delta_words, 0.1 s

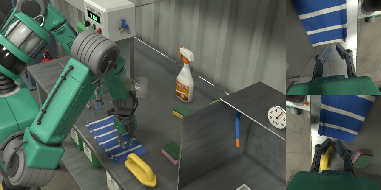R -66 875 985, 0 100 0, 83 0 56, 16. L -214 875 1212, 0 100 0, -83 0 -55, 16. Base. Camera 950, 0 55 84, 100 0 0

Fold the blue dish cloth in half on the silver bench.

R left 4 down 12 near 3 tipnear 1 tipleft 1 L left 3 down 11 near 2 tipnear 1 tipleft 1
